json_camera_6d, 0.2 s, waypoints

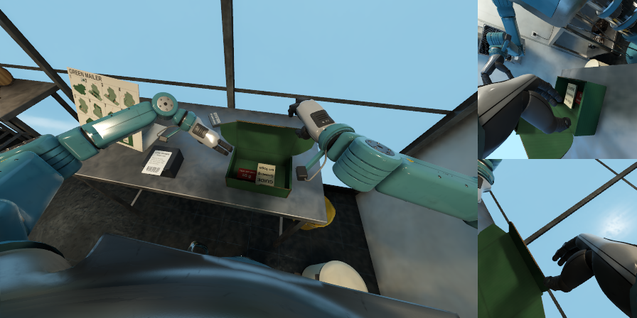R 161 -102 446, 2 -7 100, -28 -96 -7, 38, tips 15 20 125, 21 73 126, 4 73 126. L -65 -38 579, 38 29 88, -79 -40 47, 37, tips 15 -21 124, 21 -73 125, 4 -73 125. Base. Head 11 53. Camera 595, 0 -60 -80
{"right": {"position": [0.161, -0.102, 0.446], "rotation": [-0.959, 0.281, 0.036, -0.283, -0.957, -0.067], "gripper": 0.038, "thumb": [0.015, 0.020, 0.125], "index": [0.021, 0.073, 0.126], "middle": [0.004, 0.073, 0.126]}, "left": {"position": [-0.065, -0.038, 0.579], "rotation": [-0.490, 0.869, -0.074, -0.786, -0.403, 0.469], "gripper": 0.037, "thumb": [0.015, -0.021, 0.124], "index": [0.021, -0.073, 0.125], "middle": [0.004, -0.073, 0.125]}, "base": [0.000, 0.000, 0.000], "head": [0.191, 0.927]}

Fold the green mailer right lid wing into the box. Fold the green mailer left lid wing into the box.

{"right": {"position": [0.185, -0.105, 0.442], "rotation": [-0.823, 0.565, -0.057, -0.563, -0.825, -0.043], "gripper": 0.038, "thumb": [0.015, 0.020, 0.125], "index": [0.021, 0.073, 0.126], "middle": [0.004, 0.073, 0.126]}, "left": {"position": [-0.083, -0.081, 0.570], "rotation": [-0.611, 0.765, 0.205, -0.567, -0.604, 0.560], "gripper": 0.038, "thumb": [0.015, -0.020, 0.124], "index": [0.021, -0.074, 0.126], "middle": [0.004, -0.073, 0.125]}, "base": [0.000, 0.000, 0.000], "head": [0.190, 0.927]}
